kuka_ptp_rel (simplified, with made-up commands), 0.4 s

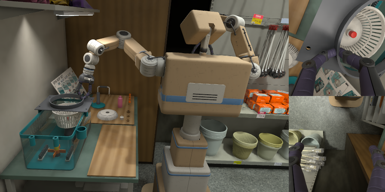R joints 155 -12 -144 65 -69 83 59, 390 -119 474, 0 0 -100, 0 100 0, 126, tips 0 -74 146, 0 74 147. L joints 115 27 84 115 62 11 65, 82 659 227, -14 21 -97, -53 81 26, 0, tips 0 7 145, 0 -6 145. Torso joints 522. Base. Camera -1070 377 711, 93 -7 -37, -4 -100 7

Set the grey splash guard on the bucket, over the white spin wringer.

L: PTP_REL {A1 -0.89, A2 0.83, A3 1.68, A4 0.28, A5 -0.45, A6 -1.92, A7 -0.17}
